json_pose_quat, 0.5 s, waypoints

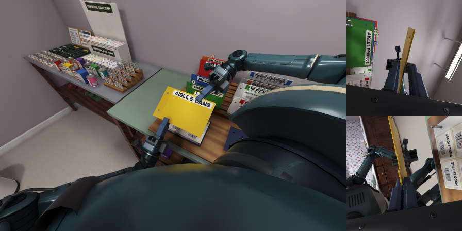R 317 -329 215, -2 89 -46, 21 -45 -87, 2. L 343 -192 149, 37 -78 50, -22 45 87, 18. Base. Head -35 49. Camera 93 -45 514, 54 -38 -75, -58 -81 0
{"right": {"position": [0.317, -0.329, 0.215], "rotation": [0.516, -0.850, -0.094, -0.045], "gripper": 0.002}, "left": {"position": [0.343, -0.192, 0.149], "rotation": [0.845, 0.488, 0.107, 0.190], "gripper": 0.018}, "base": [0.000, 0.000, 0.000], "head": [-0.619, 0.852]}

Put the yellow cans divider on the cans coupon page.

{"right": {"rotation": [0.513, -0.852, -0.095, -0.046], "gripper": 0.000}, "left": {"rotation": [0.844, 0.490, 0.108, 0.190], "gripper": 0.000}, "base": [0.000, 0.000, 0.001]}
